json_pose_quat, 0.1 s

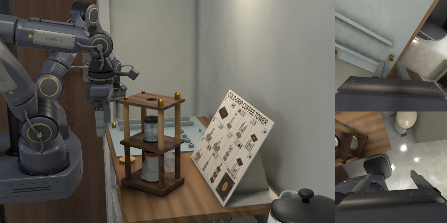R 241 -334 294, 0 0 -100, -20 -98 0, 110. L 331 503 63, 0 0 -100, -92 -40 0, 35. Base. Camera 172 -1631 712, 18 94 -28, 98 -19 -1
{"right": {"position": [0.241, -0.334, 0.294], "rotation": [0.001, -0.995, 0.102, 0.000], "gripper": 0.110}, "left": {"position": [0.331, 0.503, 0.063], "rotation": [0.002, 0.837, -0.548, -0.002], "gripper": 0.035}, "base": [0.000, 0.000, 0.000]}

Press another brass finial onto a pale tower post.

{"right": {"position": [0.241, -0.334, 0.293]}, "left": {"position": [0.330, 0.503, 0.055], "rotation": [0.000, 0.837, -0.548, -0.001]}}
